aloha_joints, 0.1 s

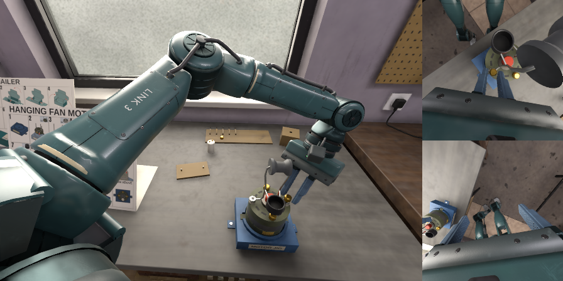R joints 108 65 -84 122 -71 105 -98, 351 -261 284, 1 0 -100, -37 -93 0, 110. L joints 105 7 -118 73 129 -89 38, 439 42 148, -38 12 -92, 30 95 0, 21. Torso joints 435. Base. Camera 101 48 526, 66 44 -61, 55 -83 0
[1.836, 0.121, -2.067, 1.273, 2.243, -1.553, 0.657, 0.19, 1.891, 1.138, -1.461, 2.136, -1.239, 1.828, -1.709, 1.00, 0.435, 0.000, 0.000, 0.000]

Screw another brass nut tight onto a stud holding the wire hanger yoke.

[1.839, 0.140, -2.070, 1.283, 2.267, -1.531, 0.736, 0.00, 1.891, 1.141, -1.460, 2.136, -1.239, 1.828, -1.713, 1.00, 0.434, 0.000, 0.000, 0.000]
